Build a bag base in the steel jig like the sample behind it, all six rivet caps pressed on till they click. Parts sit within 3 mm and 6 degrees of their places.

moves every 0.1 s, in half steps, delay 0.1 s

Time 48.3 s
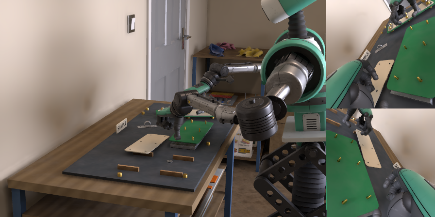C515 R525632728481597488418478447030t516516607i516578607m507543574r490541566l479539560e625594792 L505632664491598520537522410029t516484607i516422608m507457574r490459566l479460559e558587559

R420498445501502496500 L411498460487500498500
R422498444503502495500 L413498460487500498500
R422502444503502495500 L413502460487500498500
R422504444501502496500 L416508463487502498500
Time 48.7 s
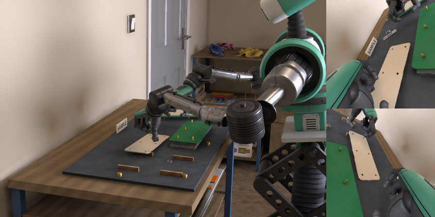C515 R507632714486598490416482448030t516516607i516578607m507543574r490541566l479539560e599606779 L484632654493599510537512408029t516484607i516422608m507457574r490459566l479460559e550591566

R423514446501502496500 L433516470489502498500
R428522450501500496500 L455520479491500499500
R448530465501500497500 L480514490
R470532479500502500500
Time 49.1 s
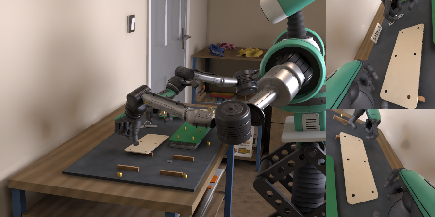C515 R493635704490599490416486448030t516516607i516578607m507543574r490541566l479539560e587607769 L472635649495600503536505407029t516484607i516422608m507457574r490459566l479460559e546593572

R489524493500502500500
hold
hold
R500500500
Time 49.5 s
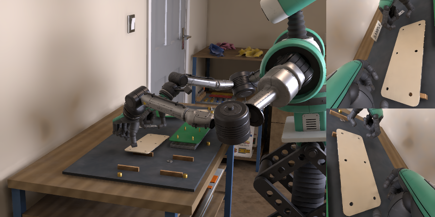C515 R489640702491599491415487449030t516516607i516578607m507543574r490541566l479539560e584608765 L471636648495600502536504407029t516484607i516422608m507457574r490459566l479460559e545593572

R500502500 L500502500
R499516498 L500514500
R499530498498500501500 L501528502
R499530498 L501530504
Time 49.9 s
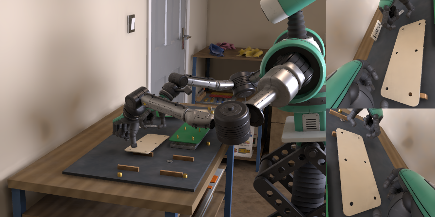C515 R489642701490599490415487449030t516516607i516578607m507543574r490541566l479539560e584609764 L471638648495600502536504407029t516484607i516422608m507457574r490459566l479460559e546594572

R497522497 L503524503
R497512492 L504512505
R499504490 L503504509
R498504488 L502500512
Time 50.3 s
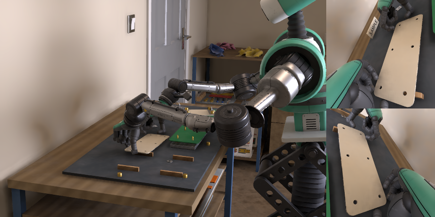C515 R488645700490599490415486449030t515516607i516578607m507543574r490541566l479539560e584610763 L472642650495600502536504407029t516484607i516422608m507457574r490459566l479460559e546596573

R496502489 L501500510
R497498491e494494500 L503496508t501500500
R497490492t503501500 L503490508500500500500e497490497
R498478494 L502478506
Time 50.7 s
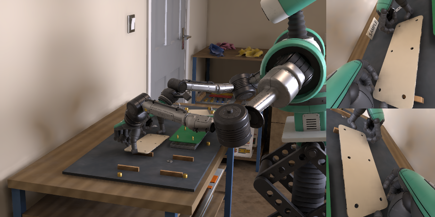C515 R488645699490599490415487449031t514515607i516578607m507543574r490541566l479539560e583610763 L472642651495600502536504407031t514485607i516422608m507457574r490459566l479460559e546596573

R501466496t504502499 L502468506t503498499
R503458495 L504460505t504498499
R503456497t504503498 L506456506t504497499
R511456501500500500500t504503498 L515460512t505497498
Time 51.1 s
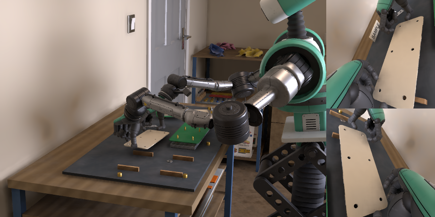C515 R488640699490599490415486449032t514515608i516578607m507543574r490541566l479539560e582608764 L472636651494600502536504407031t514486608i516422608m507457574r490459566l479460559e545593572

R524460509t504503498 L528466520502500499500
R548466524502500499500t505503498 L554474535504500499500t505497498
R569474536 L576480550504498499500t506497498
R582480542502500499500 L587488557504498499500
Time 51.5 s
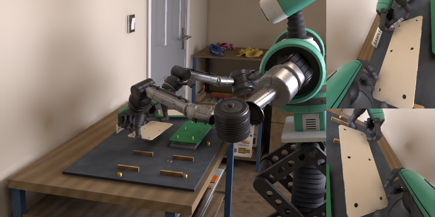C515 R493633703490599491415487448030t514516607i516578607m507543574r490541566l479539560e585606768 L477630653494600503536505407030t514485607i516422608m507457574r490459566l479460559e546591570

R584486542504500499500t505502498 L589496559
R584492542503498497500t506502498 L591502558506498498500
R584496542501498497500 L591504558t506497498
R584500542501500497500 L591508558505498496500t506497497
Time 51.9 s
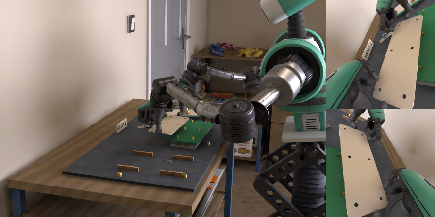C515 R510630713491599494416489447030t515516607i516578607m507543574r490541566l479539560e600604780 L494628664494600505537507407030t515484607i516422608m507457574r490459566l479460559e549591568

R580506538503500497500 L587512557
R562512528 L570520546506500498500t506497497
R541518514t506503497 L549522532
R520512502 L526514521t507497497
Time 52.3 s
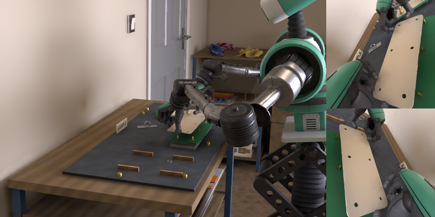C515 R526632724491600496416490446030t515516607i516578607m507543574r490541566l479539560e618598790 L511632673495600507537509408029t515484607i516422608m507457574r490459566l479460559e550595568

L513504513
R501498489500500500500t507502497
Lt506498497
R501496489 Lt506498497
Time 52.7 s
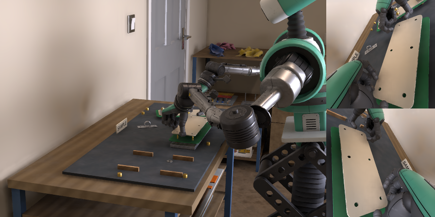C515 R528634725492600496416491446030t515516607i516578607m507543574r490541566l479539560e619598790 L512634674495600508537509408029t516484607i516422608m507457574r490459566l479460559e550595568

hold
R502498489 L510500509
R504502486498500501500 L511502509501496497500
R502506487 L511506507
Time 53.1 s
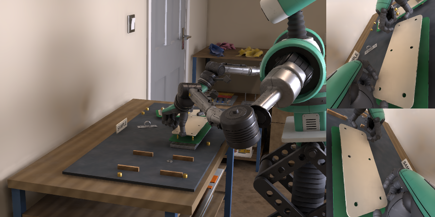C515 R528634725492600496416491446030t516516607i516578607m507543574r490541566l479539560e619597790 L513634674495600508537509408029t516484607i516422608m507457574r490459566l479460559e550595568

R500508487 L510508509
R501510489 L508510510
R501510489 L506510511
L506506511t507499497
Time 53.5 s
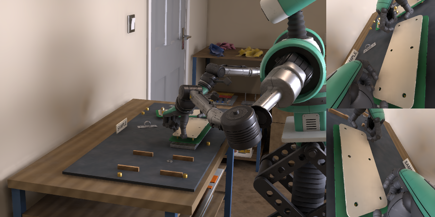C515 R528636725492600496417491445030t516516607i516578607m507543574r490541566l479539560e620598790 L513636674496600508538509408029t516484607i516422608m507457574r490459566l479460559e551595568

R500500487t507502497
hold
hold
R501498489495502504500t504502498i500497500 L507500508507498502500t504498498i500503500
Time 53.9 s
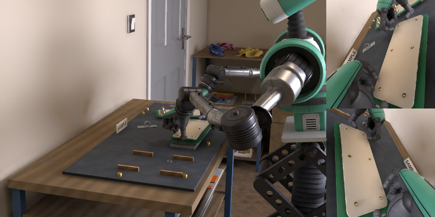C515 R529637725492600496417491445030t516516607i516578607m507543574r490541566l479539560e620598790 L513637674496600508538509408029t516484607i516422608m507457574r490459566l479460559e551596568

R501502489491502510500t501501499i501492500 L507502508512498504500t501498499i500505500
R504500492489502516500i501488500 L508502504517498507500i501505500
R506496500487502519500t502501500i500501500 L506498498520500510500i500500499
R507496508489500516500t503504499i500503499m500500498r500500498l500501498 L502496489520500508500t502496499i500501499m500500499r500500498l500500499
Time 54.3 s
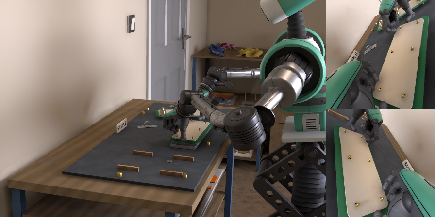C515 R529638724484598491418481446026t514516607i517569608m507543574r490541566l479539560e626596791 L513638674492598516538518409027t514484607i517427608m507457574r490459566l479460559e555594564

R508496516490500514500t502507499i500502499m500500497r500500497l500500497 L498496482515498506500t502493499i500503499m500500497r500500497l500500497
R507494521t501507499i501495499m500500497l501500497 L493494479509498503500t501493499i501506499r500500497
R507488521499502503500t501506499i501494499m500500497r500500497l501500497 L494490481t501494499m500500497r500500497l501500498
R504476513501502497500t500499500i500499501m500500503r500500502l500500502 L496476487497500499500t501502500i500499501m500500503r500500502l500501503
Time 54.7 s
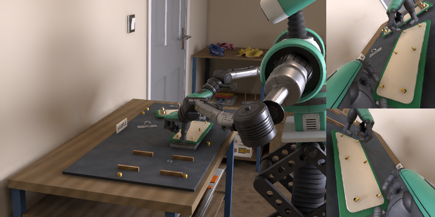C515 R530637727476596485420472447021t516522606i517571607m507544572r490541564l479539557e631592793 L513637672489596525537528411019t516477606i517430606m507457571r490459564l479460557e558590560

R500466513504500494500t501502500i500497501 L496464487492500496500i499498501
R493474540506494492500i500497501 L491472467490496495500t500502501i499497501r500500502l500500502
R485488575506488492500t500503500 L486488439488492496500r500500501l500500501
R482498597506484492500t500504500 L485498423485490494500
